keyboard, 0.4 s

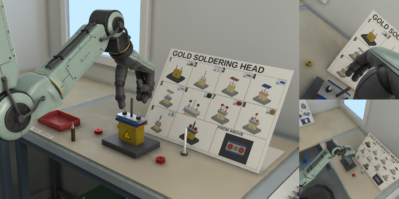R -38 350 1045, 0 100 0, 64 0 77, 65, tips 19 14 149, 31 99 150, 8 98 150, -13 48 79. Camera 1360, 1 32 95, 100 -4 0

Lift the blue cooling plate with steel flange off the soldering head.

> f7 x1
